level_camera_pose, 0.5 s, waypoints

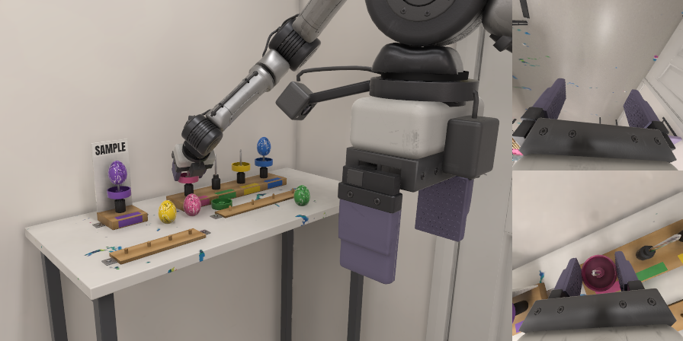R -181 309 1182, -32 68 66, 90 0 43, 53. L 113 135 321, -1 100 0, 73 1 68, 94. Base. Camera 396, 0 25 97, 100 0 0
R455577546468568566590500543053 L528534330499600500573501568094 B500500500

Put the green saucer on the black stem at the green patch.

R456576545467569564589500546066
